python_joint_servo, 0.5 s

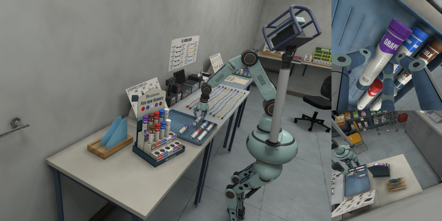R joints -17 24 112 -9 36 -158, 428 117 67, 3 -5 -100, -100 -3 -2, 18, tips 0 -29 149, 7 8 148, -8 8 149. Torso joints 278. Base. Camera -80 1707 853, 41 -81 -41, -86 -49 11
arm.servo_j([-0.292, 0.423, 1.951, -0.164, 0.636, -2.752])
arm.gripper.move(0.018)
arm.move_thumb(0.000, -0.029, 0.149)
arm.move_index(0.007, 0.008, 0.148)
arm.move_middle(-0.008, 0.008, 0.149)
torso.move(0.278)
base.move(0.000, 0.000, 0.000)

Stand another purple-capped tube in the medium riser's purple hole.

arm.servo_j([-0.657, 0.358, 1.928, -0.844, 0.780, -2.280])
arm.gripper.move(0.003)
arm.move_thumb(0.000, -0.002, 0.137)
arm.move_index(0.003, -0.008, 0.143)
arm.move_middle(-0.002, -0.011, 0.141)
